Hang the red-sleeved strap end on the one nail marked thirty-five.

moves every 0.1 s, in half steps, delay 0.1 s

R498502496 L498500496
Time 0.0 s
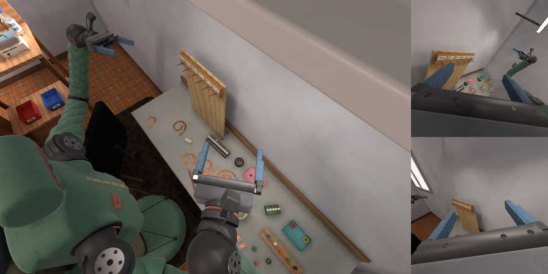C562 R507598296523511597597491478110e539697190 L409621421593507465469468410110e286722441

R498498496 L498498496
R498492496e500492506 L500492497e500484503
R500484497e500484506 L499484499e500476503
R500474497e502476504 L497474497e500466503
R498468496e502468504 L498466496e500458503
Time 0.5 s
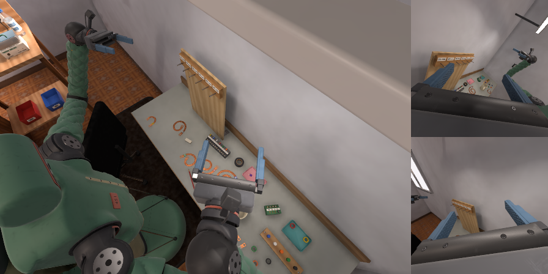C562 R507595296523511597597491478110e539694190 L409619421593507465469468410110e286720441

R498458496e500458506 L498456496e499448504
R498450496e502452507 L498450496e500440506
R498448496e503450508 L498448496e499438507
R500450497e503450508 L500448497e499438507
R500456497e502456504 L500456497e499446504
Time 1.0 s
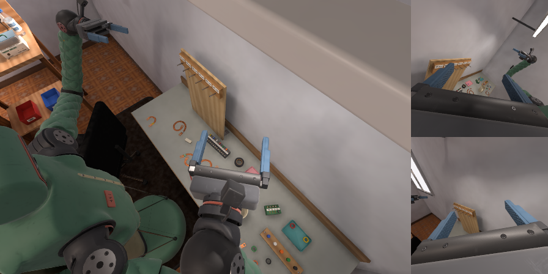C562 R507583296523511597597491478110e540683191 L409606421593507465469468410110e286708441

R498458496e502460504 L500458497e500450503
R498456496e500458506 L498456496e500448503
R498458496e500458506 L498456496e500448503
R498456496e502456504 L498454496e500446503
R498454496e502456504 L498454496e500446503
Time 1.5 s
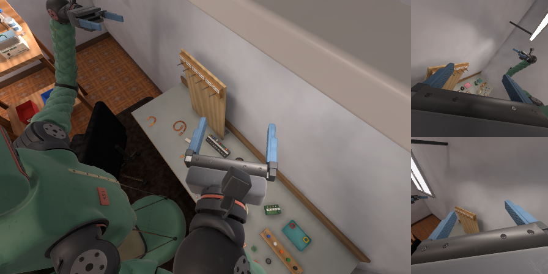C562 R507571296523511597597491478110e540671191 L409595421593507465469468410110e286696441

R498454496e500456506 L498454496e500446503
R498454496e502454507 L498454496e499444504
R498460496e502462504 L497460497e500452503
R498460496e502460504 L497458497e500450503
R498460496e500462506 L500460497e500450503
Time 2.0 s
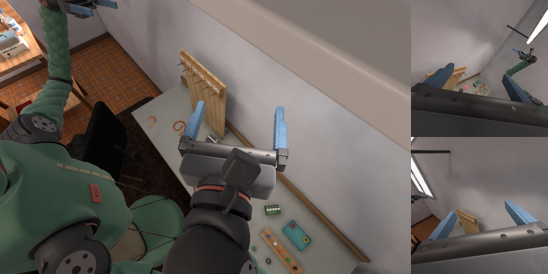C562 R507560296523511597597491478110e540659191 L409583421593507465469468410110e286684441

R498458496e500460506 L500456494e500448503
R498456496e500458506 L498456496e500448503
R500454494e502454504 L498452496e499444504
R500458494e502460504 L498458496e500448503
R500458497e502460507 L498458496e500450503
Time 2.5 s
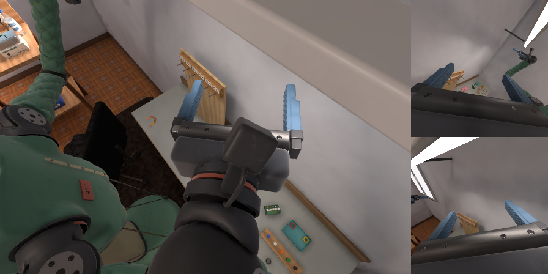C562 R507548296523511597597491478110e540647191 L409571421593507465469468410110e286672441

R500456497e502458507 L500456497e500448503
R498456496e502456504 L500454497e500444503
R498456496e502456504 L498454496e499446504
R498456496e500458506 L497456494e499448504
R498460496e500462506 L498460496e500450503
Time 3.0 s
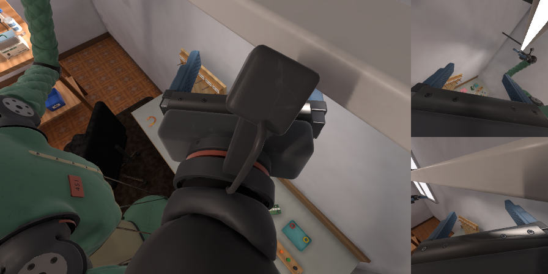C562 R507536296523511597597491478110e540636191 L409559421593507465469468410110e286661441

R498464496e499466504 L498464496e501456501
R498470496e497472503 L498470496e503462500
R498480496e499482504 L498480496e501472501
R500482494e504480507 L498488496
Re506476503 L496494496
